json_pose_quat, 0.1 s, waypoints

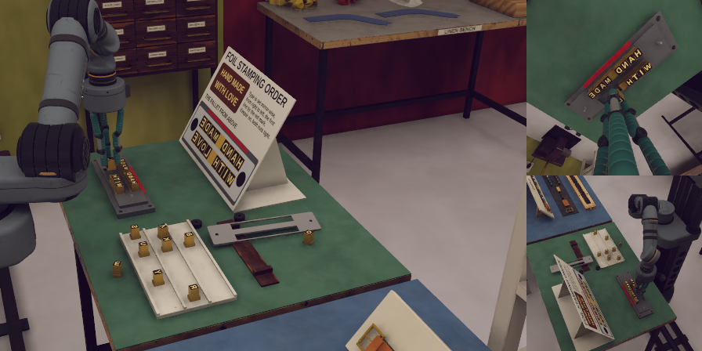R 384 359 61, 0 -1 -100, 0 -100 1, 21. Base. Camera 80 -1230 853, 37 81 -47, 91 -40 2
{"arm": {"position": [0.384, 0.359, 0.061], "rotation": [0.003, 1.000, -0.001, -0.001], "gripper": 0.021}, "base": [0.000, 0.000, 0.000]}

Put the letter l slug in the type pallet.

{"arm": {"position": [0.384, 0.358, 0.057], "rotation": [0.004, 1.000, -0.005, -0.001], "gripper": 0.016}, "base": [0.000, 0.001, 0.000]}
